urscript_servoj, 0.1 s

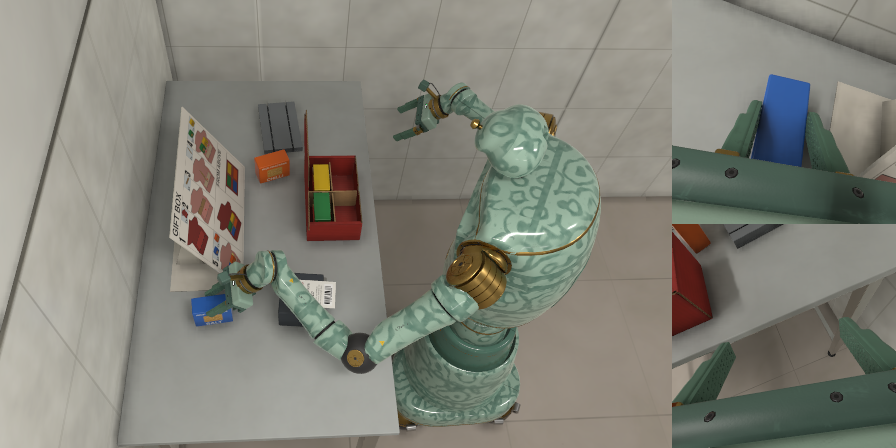R joints -3 36 18 138 72 -91 -150, 440 -330 955, 73 20 -65, 27 -96 1, 108. L joints 46 40 -29 88 39 -93 -97, 642 440 926, 60 43 -67, 58 -81 0, 45. Torso joints 309. Base. Camera 125 994 2352, 20 -53 -83, -91 -42 5
servoj([-0.0593, 0.6241, 0.3149, 2.4096, 1.2597, -1.5914, -2.6199]) # right
rq_move(5) # right
servoj([0.8060, 0.6956, -0.5040, 1.5284, 0.6760, -1.6178, -1.6938]) # left
rq_move(150) # left
set_torso([0.309])
set_base([0.000, 0.000, 0.0000])

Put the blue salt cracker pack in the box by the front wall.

servoj([-0.0602, 0.6240, 0.3162, 2.4100, 1.2604, -1.5911, -2.6204]) # right
servoj([0.8214, 0.6967, -0.4943, 1.5426, 0.6999, -1.6545, -1.6939]) # left
rq_move(162) # left
set_base([0.000, 0.000, 0.0001])
